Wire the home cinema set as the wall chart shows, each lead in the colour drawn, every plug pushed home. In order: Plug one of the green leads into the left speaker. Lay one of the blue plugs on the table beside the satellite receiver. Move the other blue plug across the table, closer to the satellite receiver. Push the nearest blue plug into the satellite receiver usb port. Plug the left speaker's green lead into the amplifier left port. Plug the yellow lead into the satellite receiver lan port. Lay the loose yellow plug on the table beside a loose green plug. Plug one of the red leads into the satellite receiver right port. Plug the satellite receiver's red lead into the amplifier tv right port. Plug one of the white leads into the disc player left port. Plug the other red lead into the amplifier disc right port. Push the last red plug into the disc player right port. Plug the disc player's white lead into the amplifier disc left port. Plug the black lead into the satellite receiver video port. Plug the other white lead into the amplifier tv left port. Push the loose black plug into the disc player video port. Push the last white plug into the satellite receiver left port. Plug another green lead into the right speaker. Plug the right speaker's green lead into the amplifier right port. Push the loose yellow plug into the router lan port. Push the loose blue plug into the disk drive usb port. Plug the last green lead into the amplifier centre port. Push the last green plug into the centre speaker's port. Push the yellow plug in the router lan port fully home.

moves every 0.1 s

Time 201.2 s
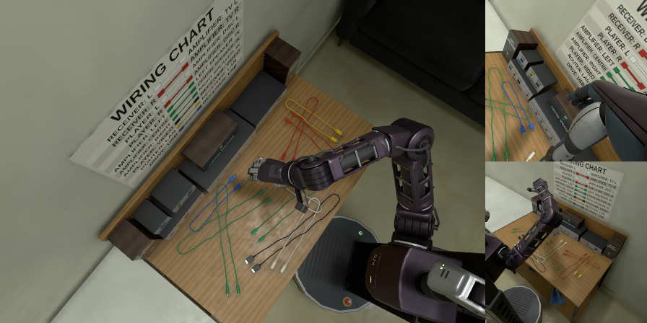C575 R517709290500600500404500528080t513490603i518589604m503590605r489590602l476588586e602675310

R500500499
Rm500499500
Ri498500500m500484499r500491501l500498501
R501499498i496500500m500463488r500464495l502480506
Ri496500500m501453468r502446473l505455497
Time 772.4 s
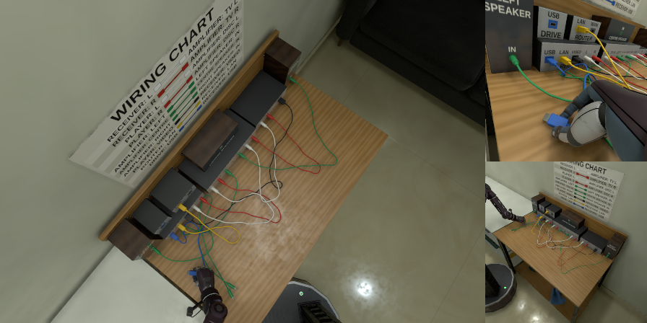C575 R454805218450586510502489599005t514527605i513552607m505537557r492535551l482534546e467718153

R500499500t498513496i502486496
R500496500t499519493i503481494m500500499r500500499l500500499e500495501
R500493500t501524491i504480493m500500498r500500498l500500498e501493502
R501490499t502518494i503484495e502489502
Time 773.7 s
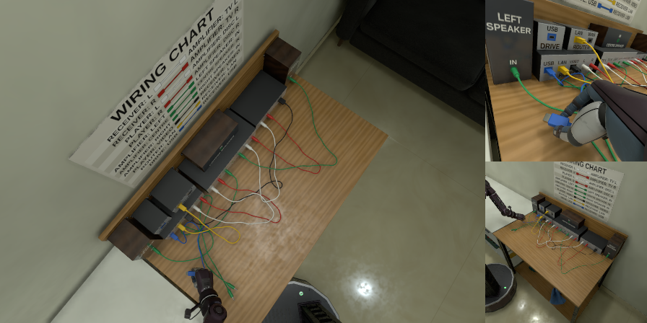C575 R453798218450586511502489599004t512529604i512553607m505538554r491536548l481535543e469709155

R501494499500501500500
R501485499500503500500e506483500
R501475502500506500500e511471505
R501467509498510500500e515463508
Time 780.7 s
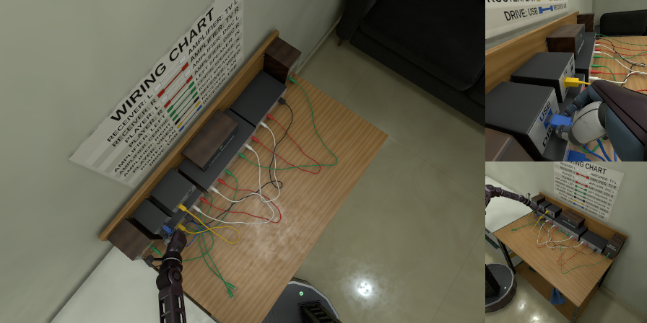C575 R432779258443571541564507577002t510531604i512554607m505538553r491537547l482535542e466722163

R494500499
hold
hold
R493500500t505528486i508462480
R492500500i508461480
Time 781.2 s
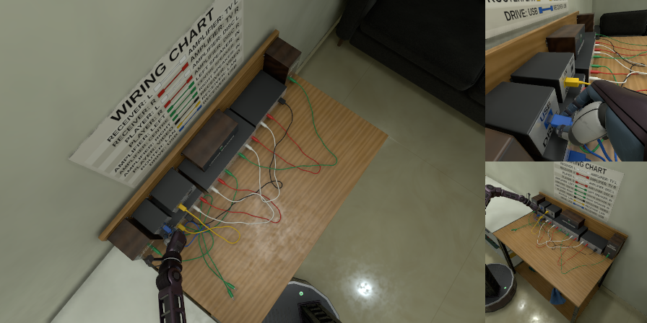C575 R431779258443571541564507577002t509531604i512554607m505538553r491537547l482535542e466722163

R492500500t506529486i508461479
Rt506528486
hold
Ri508460479
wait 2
R492499499
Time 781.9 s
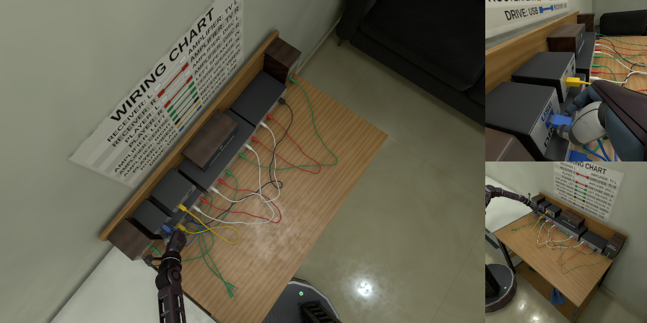C575 R431779258443571541564507577001t509532603i512555607m505538553r491537547l482535542e466723164

R491499499t507529486i509459478
hold
R492499500
hold
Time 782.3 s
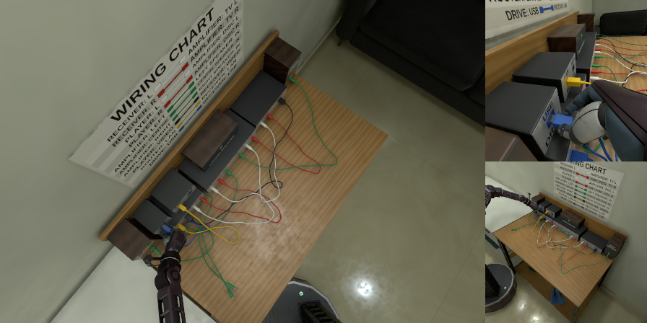C575 R431779258443571541564507577001t508533603i512556608m505538553r491537547l482535542e466723164

hold
hold
R498499501499498498500t504514495i504476493
R502498502498498495500t501500500i500499500
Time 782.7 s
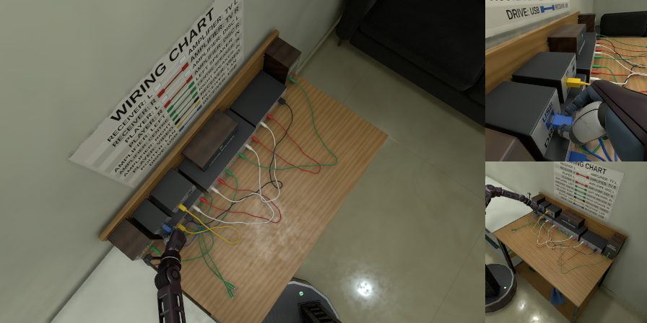C575 R431779258444573540563507577002t507532604i512556608m505538553r491537547l482535542e466722164

R503498501498498493500t500498500i500503500
R504498501497498492500t500497499i499505499
R504495500496498492500t502491500i500509498m500500502r500500501l500500501
R504492498497498492500t504486500i500506498m500499504r500498505l500498504
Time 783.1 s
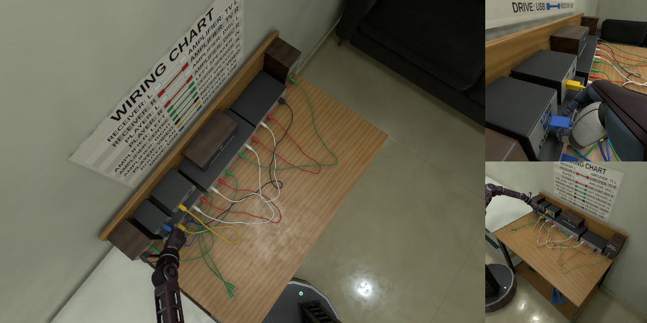C575 R432778259452581534562503579011t508526603i512562606m505537554r491536548l481535543e466720166

R506487495497499493500t504488501i500501499r500499503l500499503
R507483493497499494500t503496501i501497500m500499506r500498505l501499505
R510478492498499495500i501496500m500500505r500499504
R511477492499499496500m500500502l501499503
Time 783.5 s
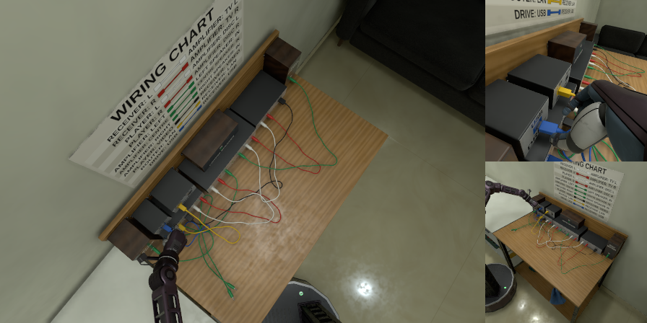C575 R436770256459586531561500580017t512519605i513561606m505536560r492534554l482533548e467713165

R508485495m500500502
R503494498m500500502r500500501l500500501
Rr500500501l500500501
hold
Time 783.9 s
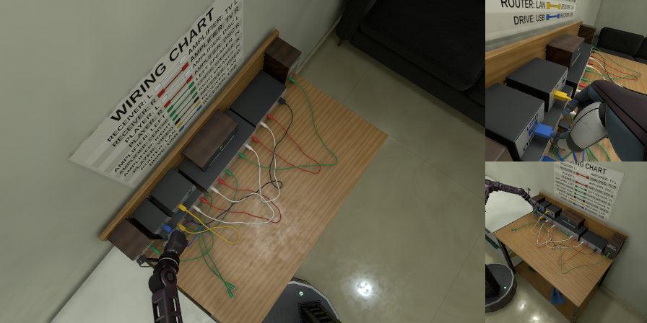C575 R437768255460586530560500580016t512519605i513560606m505536562r492534555l482533550e468710164

R501502499500501500500t501506500i500494500
R500513500500504500500
R498524501500507500500i500494500
R497526501500509500500t501508498i501491497m500500499
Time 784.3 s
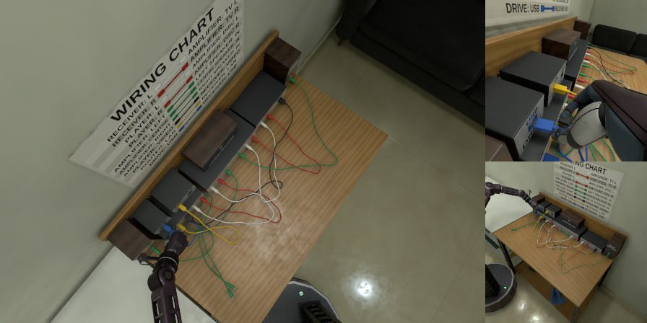C575 R436775256463587533566500575007t513525605i513554606m505536562r492534555l482533550e467716164

R497520500500509500500t500501500i500499500m500501500
R499510500
R501503499500502500500i499503501m500500501
hold
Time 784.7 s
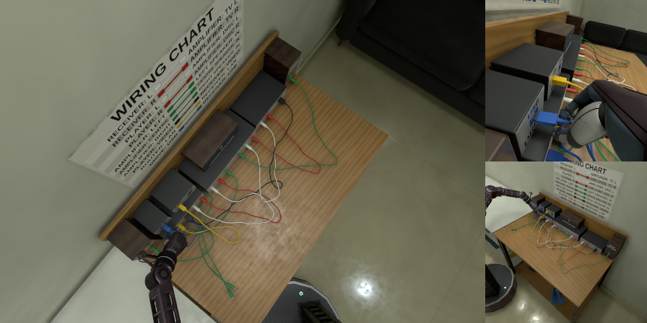C575 R436779256465587536571500570006t513526605i513553606m505537563r492534555l482533550e465724165

R501499499
hold
R501499500t500506500i501495500
R500499500
Rt500506500i501494500
Rt500500499i500496500
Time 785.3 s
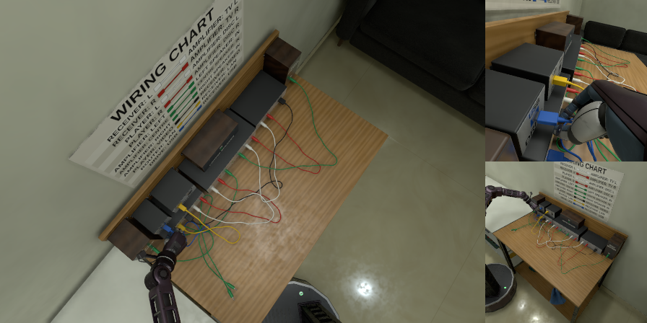C575 R435779256465587536571500570001t512529605i513549606m505536563r492534555l482533550e465724166

R500498500t501507498i501493498m500500499
R497498501t501513496i502487495m500500497r500500498l500500498
R495499502t502518494i503484493l501500498
R493500503t503518494i503483493m500500497r500500497
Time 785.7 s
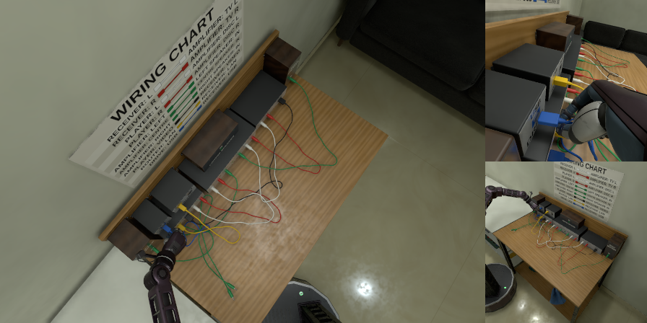C575 R435779256466587536571500570000t510535603i514545605m505537560r492534554l482533549e465724166

R491500503t504515494i503484493m500500497l501500498
R491500502t504512495m500500497r500500498
R490500502i502487493m500500498r500500498l500500498
R492502503m500500498r500500498l500500498
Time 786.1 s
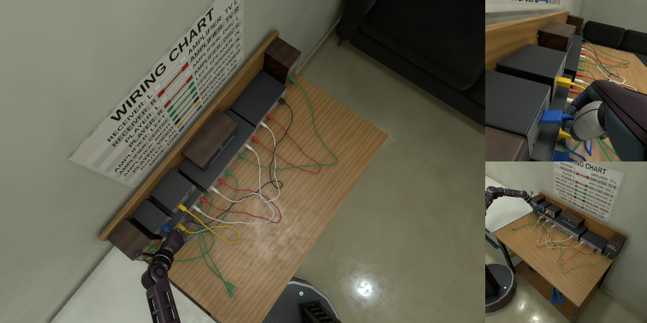C575 R433779257466587536572500570000t508541601i515540603m505537556r492534551l483533547e465726168

R492502504m500500498r500500498
R491501503i502488494m500500498r500500498l500501498
R490501503m500501498r500501498
R494502501500499500500
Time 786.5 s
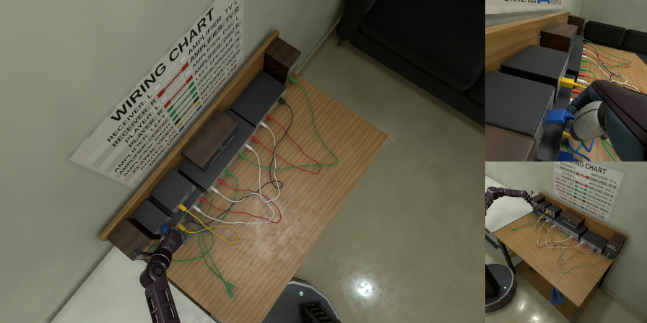C575 R431779258465587536571500570000t507541601i516539603m506537552r492534549l482534544e465726169

Rr500501499l500501499
Rr500501499
hold
R498500500
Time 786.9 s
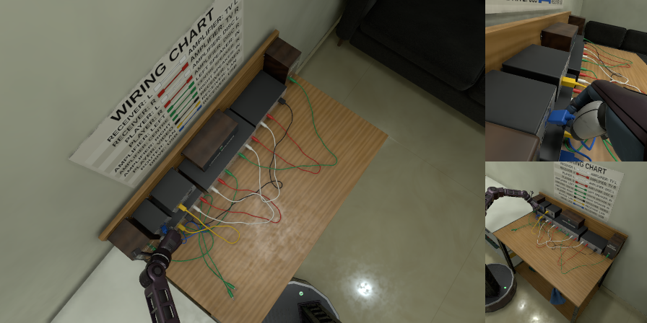C575 R431779258465587536571500570000t508542601i516539603m506538550r492535548l482535543e465726169

R501499500500498500500t506502499i500495497m500499504r500500501l500500501
R504497501500497500500t505489502i499508501m500498506r500499503l500499503
R504497501500496500500t505479504i498519503m500499508r500499506l500499506
R503497500500495500500t506478504i497521503m500500507r500499506l500499505
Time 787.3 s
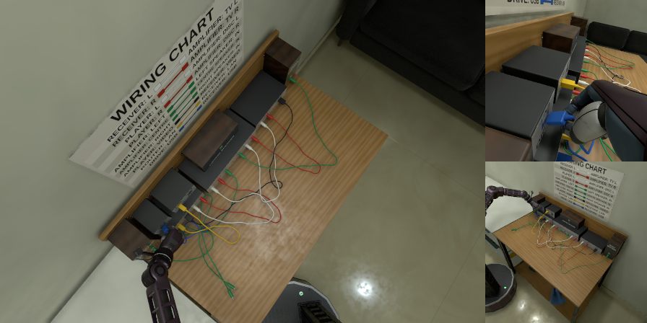C575 R433778258464587534569500573000t509535602i515545603m506536554r492534551l482534546e465724169

R503497499500495500500t505480503m500500507
R503495498500495500500t501492500i498505500m499501509
R504490497500495500500t500499500m499501509r500500501l501500501
R506485495500496500500m499501507
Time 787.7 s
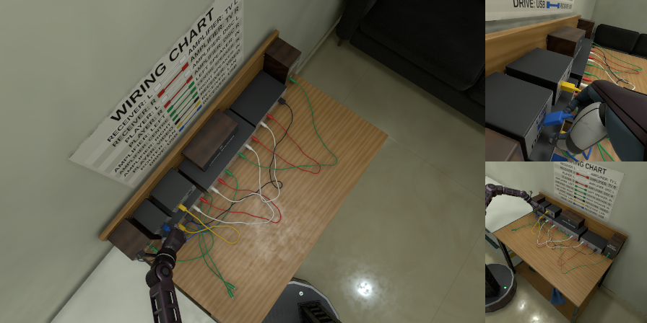C575 R434776258461587532563500578018t513518604i512560605m505537563r492534555l482533549e466719167

R508480493500497500500m500501505
R510477492500498500500m500500501
R508483494m500500499
hold
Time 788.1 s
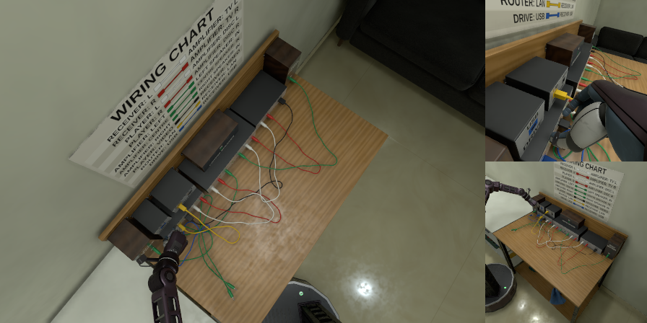C575 R437768255460587530561500580016t513519605i512559605m505537567r492534555l482533550e468711164

Rm500500498
Rm500500498
hold
R504500491m500500498
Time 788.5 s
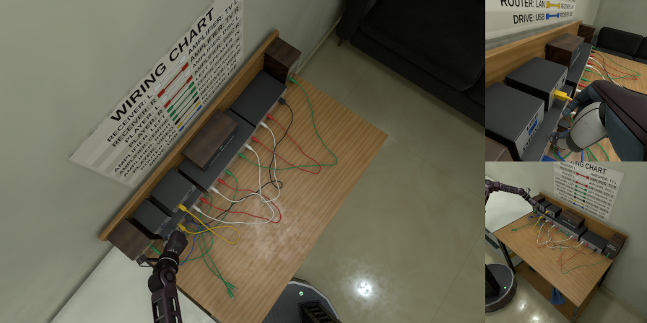C575 R437768255461587530561500579016t513519605i512559605m505537564r492534555l482533550e468711164

R507504477
R509509466e505492474
R508515460e506492474
R506520459e506497474
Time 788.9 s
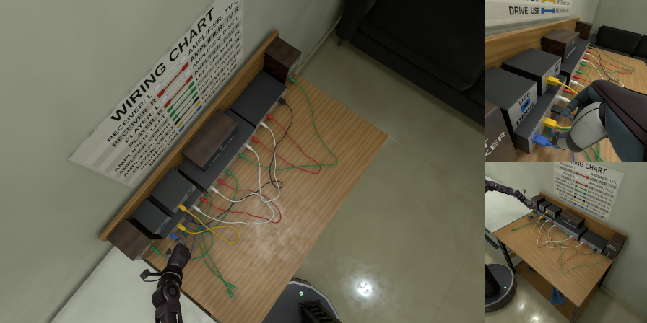C575 R440772242460587530561500580016t513519605i512559605m505537563r492534555l482533550e470708154

R504523459500500500500e505503474
R503522463e505504477
R503520468e504505482
R502514478e503504487
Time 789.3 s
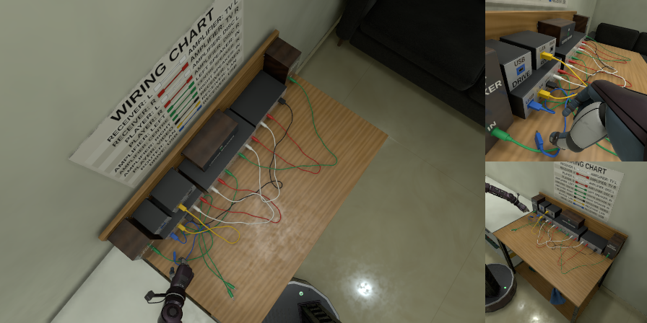C575 R441782227460586531561500580016t513519605i512559605m505537563r492534555l482533550e472710143

R501506490e501501496
Re500499500
hold
hold
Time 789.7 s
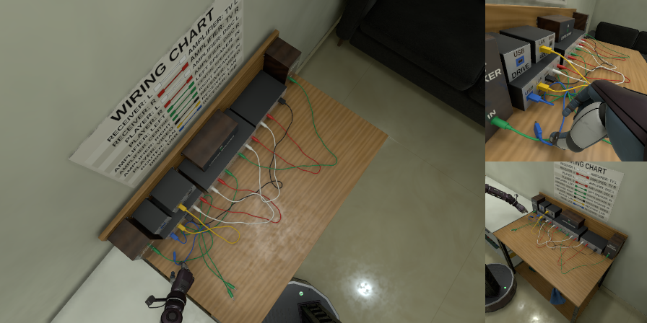C575 R441784224460587530561500580016t513519605i512559605m505537563r492534555l482533550e472710142

R498503501500507500500t500504499i501497500
R494507502500515500500t500510498i501491498m500499498r500500499l500500499e493515509
R493509502500518500500t500505499i501497499m500499499r499500500l500499500e492515513
R494508502500518500500t500510498i501491498m500500498r500500498l500500499e492514516
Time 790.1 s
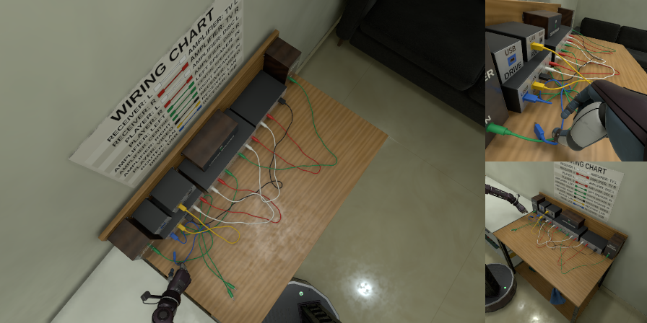C575 R439786225467587537574500568006t513526603i513553604m505536562r492534555l482533550e470715145

R495507502500518500500t499496501i499504501m500500501r500500501l500500501e493512518
R496508503500518500500e493511522
R496509504500518501500r500500501e493512525
R497510504500517501500e494513526
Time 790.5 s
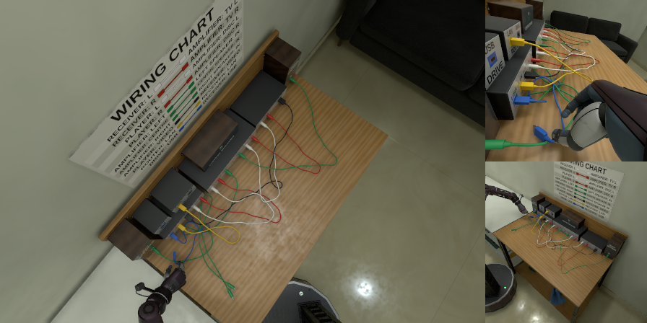C575 R437790227478587545589500545011t512523604i513556605m505536562r492534556l482533550e467720154

R499506503500510500500e497508517
R500501501500503500500
hold
hold
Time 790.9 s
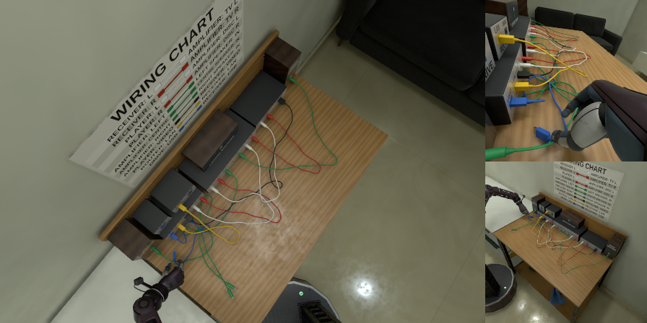C575 R437792228482587547593500536012t512522604i513557605m505536563r492534556l482533550e466722158

R497508510499500504500t501501500
R494517520497501507500t501506499i501496499m500500499l500500499
R495521519497501507500t500501500i500498500m500501500
R498521510498501505500t501506499i501495499m500500499r500500499
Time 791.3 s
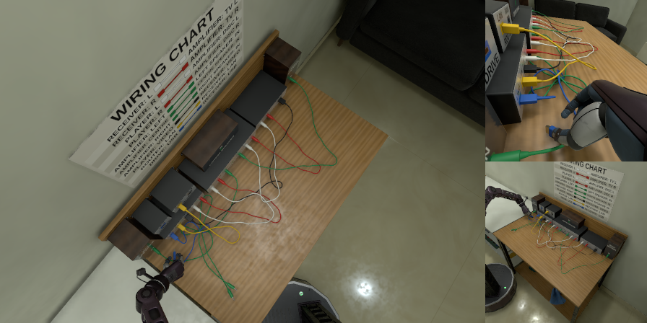C575 R434798234476587544593508535008t513525604i513554604m505537562r492534555l482533550e465726165

R499518502t501512496i501489497m500500497r500500497l500500498
R501515498t500502500i500499500m500499500r499500500l501500500
R502508498t499494502i499505502m500500501r500500501l500500501
Rt499490502i499508502
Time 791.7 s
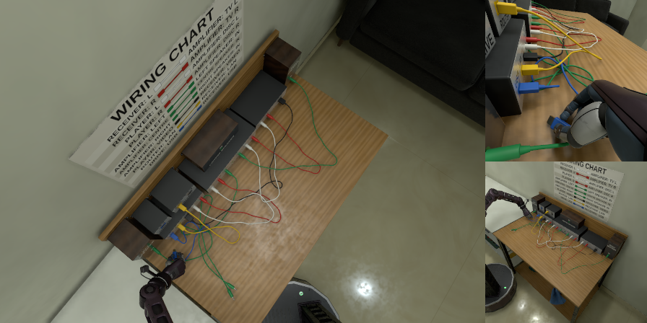C575 R434804235475586544593510535003t513529604i513552604m505536561r491534555l482533549e465731167

Rt499492501i499506501
Rt500498500i500501500
hold
hold
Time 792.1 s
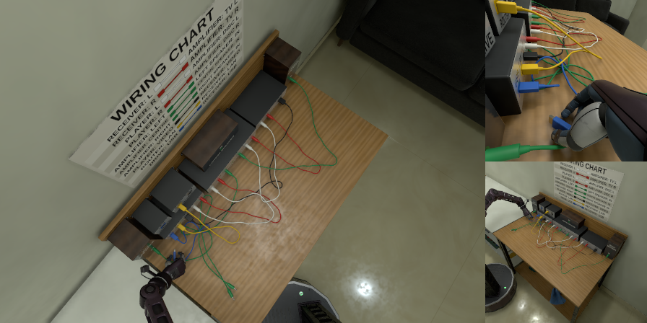C575 R434805235475586544593510535011t512523604i513556605m505537562r492534555l482533550e465731167

hold
hold
R500501499t500505500i500496500
hold
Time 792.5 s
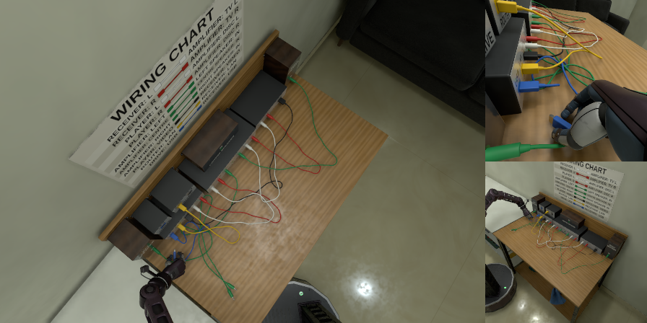C575 R434805235475586544593510535007t513526604i513554605m505537562r492534555l482533550e465731167

Rt500505500i500495500
Rt500504500i500495500
Rt500504500i501495500
Rt500504500i501495500
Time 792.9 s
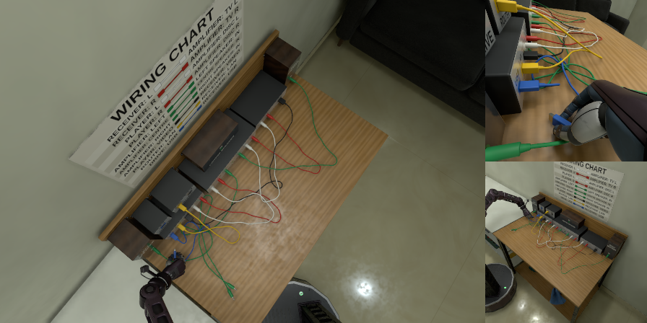C575 R434805235475586544593510535001t513529605i513549606m505537562r492534555l482533550e465731167

R501496500t500503499i501496499
R501493500t500509497i501491497m500500499r500500499l501500499
R501489499t501513495i502487495m500500497r500500497l501500498
R501487499
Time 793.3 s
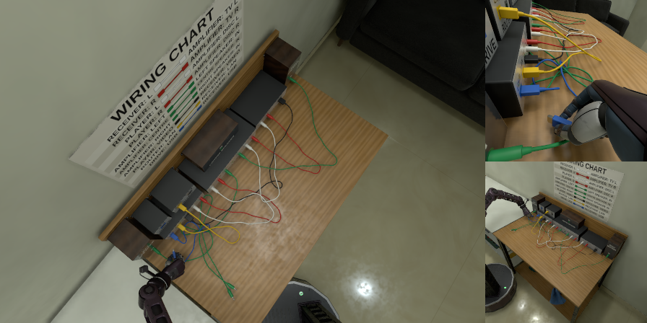C575 R434802235474586544593510535000t512531604i514548606m505537560r492534554l482533549e465729166

R502486499m500500497l500500498
R501486499i502487495m500500497r500500498l500500498
R501491499r500500498
Rm500500497r500500498l501500498
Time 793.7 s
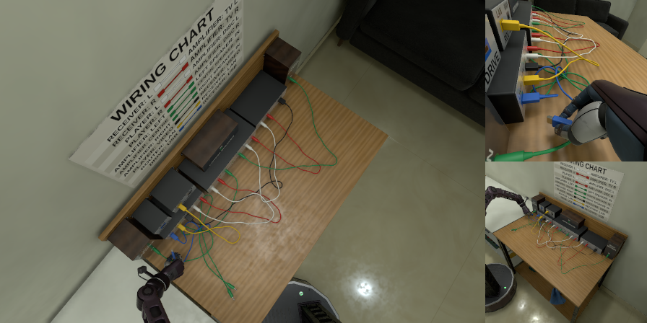C575 R434798235475586544593510535000t512531604i514548606m505537557r492534551l482533547e465726165

hold
Rm500500498r500500498l500500498
R501498498500499501500m500500498r500500498
R505496493500492503500
R509494487500485504500
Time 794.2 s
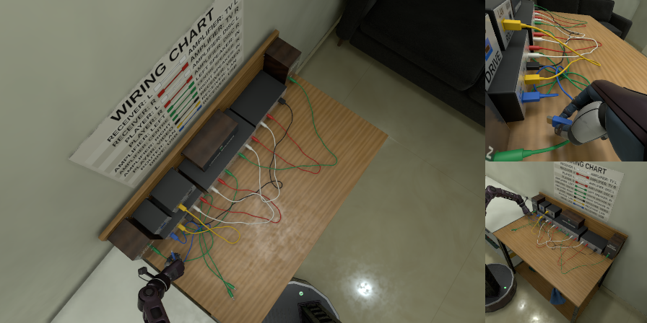C575 R434797234471586542591512539000t512531604i514548606m505537554r492533549l482533544e466723163

R511494485499482504500t503511496m500501499r500501499l500501499e506472481
R510495487499482504500e507470491
R510498489498482504500e507472498
R510499490498482504500e507475501
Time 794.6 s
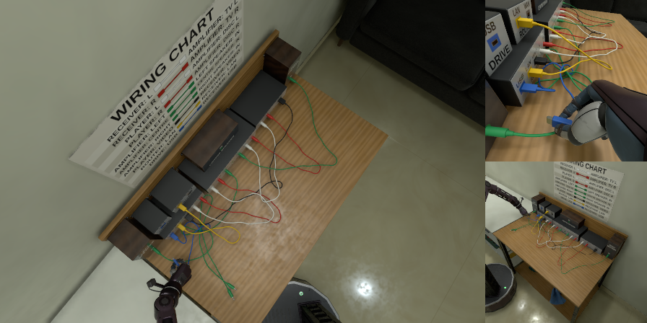C575 R438796228455584531576518562000t512531604i514548606m505538553r492534548l482534544e468711157

R510500490498482504500r499501499l500501499e506481502
R511501490497481504500
R511502492496481504500
R511503493497482504500
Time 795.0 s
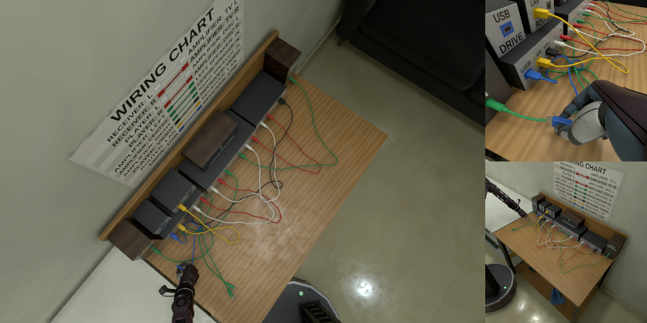C575 R442796224444582513555525580000t512531604i514548606m505538553r491535547l482535543e471705158

R511504493497482504500
R511506493496482503500
R511509493496482503500
R511512494496483503500
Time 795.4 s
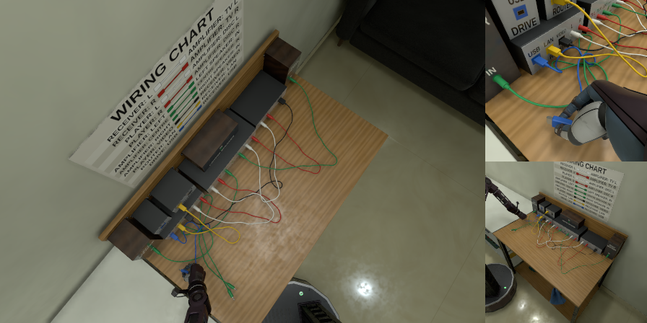C575 R446799220439579493531532590000t512531604i514548606m505538553r491535547l482535543e470705162

R508515495497488502500e495513513
R504516497t504511496r500501500e495515508
R501510499
hold
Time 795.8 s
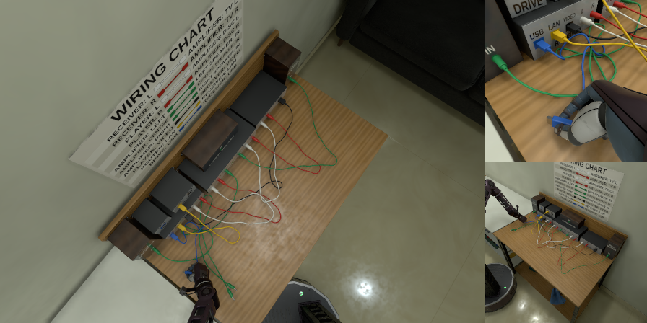C575 R448805219439578484520534592000t512531604i514548606m505538553r491536547l482535543e468710165

hold
hold
Rt502506499i501494498
Rt499500500i500499500
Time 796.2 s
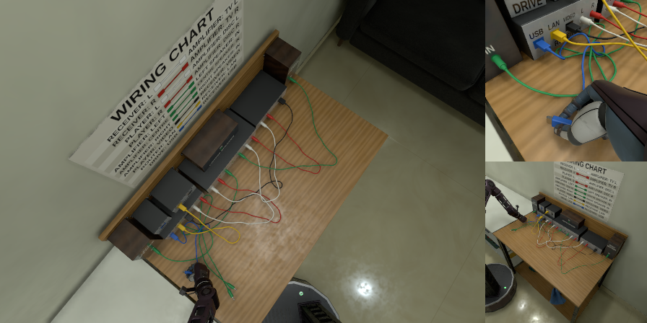C575 R448805219439578484521534592000t512530604i515548606m505538553r491536547l482535543e468710165

Rt500498500i500502500
R501499499500499500500t500496500i499504500
Rt501490500i499512500m500500502r500500501l500500501
Rt501483500i499520499m500501503r500499504l501498502
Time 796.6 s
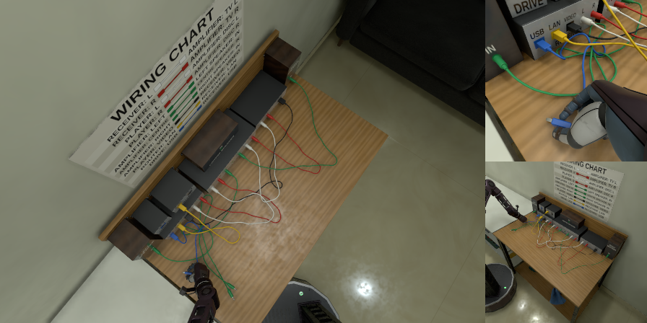C575 R448805219439578484520535592009t512523604i514552605m505538554r491536548l482535543e468710165

Rt501487500i499522499m500500504r500499503l500499503
Ri498521499m500500505r500499505l501498504
Rt500498500i498518499r500500503l500499505
Ri498516499m500499504r500501503
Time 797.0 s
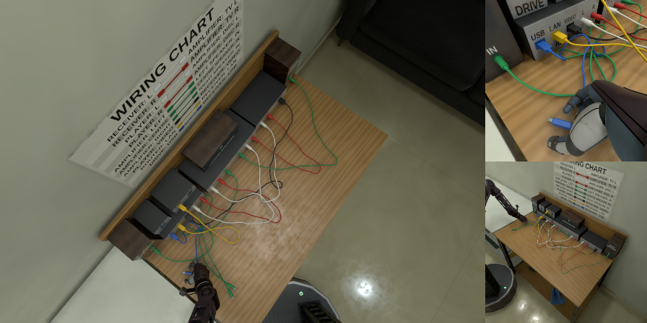C575 R448805218439578484519534592025t513513604i514564603m505538559r492535553l482533548e468710165

Ri497515500m500499503r500500502
Ri497515500
hold
Ri497514501r500499501
R501500501501500499500
R501494502502500498500i496515501
